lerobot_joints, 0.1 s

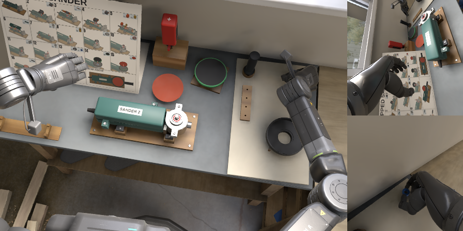R joints 78 44 -86 65 40 -52 110, 706 -382 25, 44 25 -86, 51 -86 0, 9, tips 18 30 106, 18 62 108, 6 44 65, -10 41 59, -21 40 53. L joints 136 68 -122 120 85 -46 -14, 485 258 222, 44 25 -86, -49 87 0, 63, tips 15 -8 124, 21 -86 126, 4 -86 126, -12 -86 121, -28 -88 109. Torso joints 257. Base. Camera 72 -94 1143, 36 5 -93, 16 -99 0
{"right_j1.pos": 78.2, "right_j2.pos": 44.0, "right_j3.pos": -85.9, "right_j4.pos": 64.8, "right_j5.pos": 39.9, "right_j6.pos": -51.8, "right_j7.pos": 110.1, "right_grip.pos": 9, "right_thumb_x.pos": 18.0, "right_thumb_y.pos": 29.5, "right_thumb_z.pos": 105.8, "right_index_x.pos": 17.8, "right_index_y.pos": 62.2, "right_index_z.pos": 107.5, "right_middle_x.pos": 6.2, "right_middle_y.pos": 44.0, "right_middle_z.pos": 65.1, "right_ring_x.pos": -10.2, "right_ring_y.pos": 41.1, "right_ring_z.pos": 58.7, "right_little_x.pos": -21.4, "right_little_y.pos": 40.4, "right_little_z.pos": 53.5, "left_j1.pos": 136.0, "left_j2.pos": 67.7, "left_j3.pos": -122.3, "left_j4.pos": 120.4, "left_j5.pos": 85.0, "left_j6.pos": -46.5, "left_j7.pos": -13.8, "left_grip.pos": 66, "left_thumb_x.pos": 15.0, "left_thumb_y.pos": -7.7, "left_thumb_z.pos": 124.4, "left_index_x.pos": 21.4, "left_index_y.pos": -85.5, "left_index_z.pos": 125.8, "left_middle_x.pos": 3.7, "left_middle_y.pos": -85.7, "left_middle_z.pos": 125.6, "left_ring_x.pos": -12.5, "left_ring_y.pos": -86.1, "left_ring_z.pos": 121.2, "left_little_x.pos": -27.5, "left_little_y.pos": -87.9, "left_little_z.pos": 109.1, "t1.pos": 256.7, "forward.pos": 0.0, "left.pos": 0.0, "turn_left.pos": 0.0}

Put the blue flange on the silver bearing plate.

{"right_j1.pos": 78.2, "right_j2.pos": 48.9, "right_j3.pos": -85.6, "right_j4.pos": 77.2, "right_j5.pos": 40.3, "right_j6.pos": -51.8, "right_j7.pos": 107.1, "right_grip.pos": 0, "right_thumb_x.pos": 17.0, "right_thumb_y.pos": 32.0, "right_thumb_z.pos": 104.8, "right_index_x.pos": 18.8, "right_index_y.pos": 57.7, "right_index_z.pos": 105.5, "right_middle_x.pos": 6.2, "right_middle_y.pos": 45.0, "right_middle_z.pos": 64.1, "right_ring_x.pos": -10.2, "right_ring_y.pos": 42.2, "right_ring_z.pos": 57.1, "right_little_x.pos": -21.4, "right_little_y.pos": 41.4, "right_little_z.pos": 52.5, "left_j1.pos": 136.0, "left_j2.pos": 67.6, "left_j3.pos": -122.3, "left_j4.pos": 120.3, "left_j5.pos": 85.0, "left_j6.pos": -46.5, "left_j7.pos": -13.8, "left_grip.pos": 66, "left_thumb_x.pos": 15.3, "left_thumb_y.pos": -7.2, "left_thumb_z.pos": 124.4, "left_index_x.pos": 21.4, "left_index_y.pos": -85.5, "left_index_z.pos": 125.8, "left_middle_x.pos": 3.7, "left_middle_y.pos": -86.2, "left_middle_z.pos": 125.6, "left_ring_x.pos": -12.6, "left_ring_y.pos": -86.3, "left_ring_z.pos": 121.2, "left_little_x.pos": -27.5, "left_little_y.pos": -87.8, "left_little_z.pos": 109.1, "t1.pos": 256.7, "forward.pos": -0.1, "left.pos": 0.1, "turn_left.pos": 0.0}
